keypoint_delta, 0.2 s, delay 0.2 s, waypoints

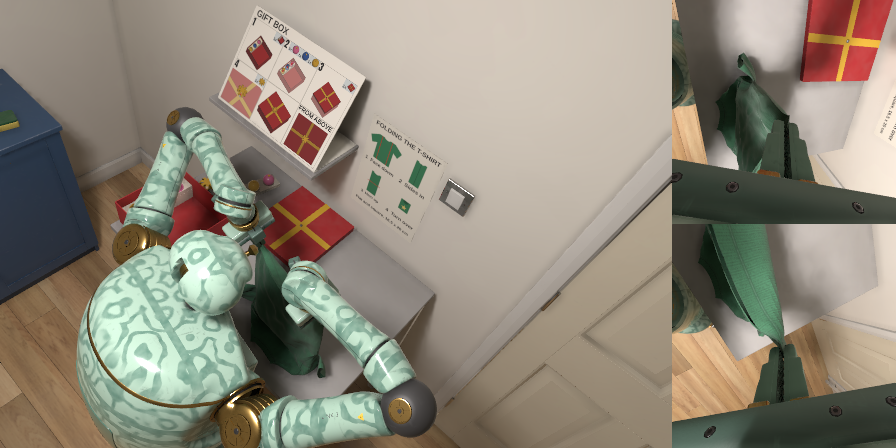R 128 999 544, 26 94 21, 73 -34 59, 3. L -30 1000 738, 26 94 22, 73 -34 59, 3. Base. Camera 2097, 13 77 63, 99 -16 0

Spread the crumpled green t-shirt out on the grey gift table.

R538538524496500499490504494 L539537528490505490496500496 B501500499
